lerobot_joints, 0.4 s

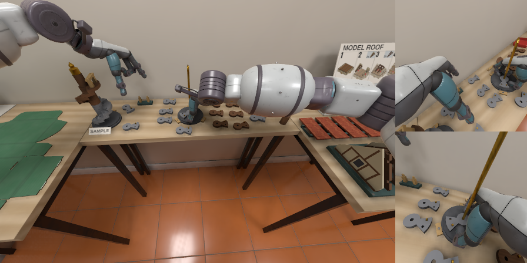R joints 119 40 -91 115 -135 69 -82, 760 -2 13, 5 31 -95, 99 -14 1, 28, tips 24 25 133, 24 92 135, 9 55 93. L joints 145 59 -105 103 99 -49 28, 792 217 165, -10 -27 -96, -94 35 -1, 84, tips 21 13 152, 21 -129 153, 8 -54 92. Torso joints 284. Base. Camera 256 -5 433, 68 -4 -73, -6 -100 0
{"right_j1.pos": 119.1, "right_j2.pos": 39.9, "right_j3.pos": -91.3, "right_j4.pos": 115.0, "right_j5.pos": -135.2, "right_j6.pos": 69.2, "right_j7.pos": -82.2, "right_grip.pos": 23, "right_thumb_x.pos": 24.5, "right_thumb_y.pos": 25.3, "right_thumb_z.pos": 132.9, "right_index_x.pos": 24.5, "right_index_y.pos": 92.0, "right_index_z.pos": 134.9, "right_middle_x.pos": 8.7, "right_middle_y.pos": 54.6, "right_middle_z.pos": 92.5, "left_j1.pos": 144.5, "left_j2.pos": 59.4, "left_j3.pos": -104.7, "left_j4.pos": 102.8, "left_j5.pos": 98.6, "left_j6.pos": -49.0, "left_j7.pos": 27.9, "left_grip.pos": 71, "left_thumb_x.pos": 21.3, "left_thumb_y.pos": 13.0, "left_thumb_z.pos": 152.0, "left_index_x.pos": 21.1, "left_index_y.pos": -128.9, "left_index_z.pos": 152.9, "left_middle_x.pos": 8.4, "left_middle_y.pos": -54.1, "left_middle_z.pos": 92.5, "t1.pos": 284.4, "forward.pos": 0.0, "left.pos": 0.0, "turn_left.pos": 0.0}

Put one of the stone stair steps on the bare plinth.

{"right_j1.pos": 120.1, "right_j2.pos": 40.8, "right_j3.pos": -90.6, "right_j4.pos": 115.8, "right_j5.pos": -133.6, "right_j6.pos": 69.8, "right_j7.pos": -83.0, "right_grip.pos": 23, "right_thumb_x.pos": 24.6, "right_thumb_y.pos": 24.8, "right_thumb_z.pos": 132.9, "right_index_x.pos": 24.5, "right_index_y.pos": 91.3, "right_index_z.pos": 134.9, "right_middle_x.pos": 8.7, "right_middle_y.pos": 54.6, "right_middle_z.pos": 92.4, "left_j1.pos": 144.8, "left_j2.pos": 59.9, "left_j3.pos": -105.0, "left_j4.pos": 103.8, "left_j5.pos": 97.3, "left_j6.pos": -49.1, "left_j7.pos": 29.1, "left_grip.pos": 61, "left_thumb_x.pos": 21.4, "left_thumb_y.pos": 1.8, "left_thumb_z.pos": 152.8, "left_index_x.pos": 21.1, "left_index_y.pos": -122.8, "left_index_z.pos": 154.6, "left_middle_x.pos": 8.5, "left_middle_y.pos": -54.2, "left_middle_z.pos": 91.9, "t1.pos": 284.4, "forward.pos": 0.0, "left.pos": 0.0, "turn_left.pos": 0.0}
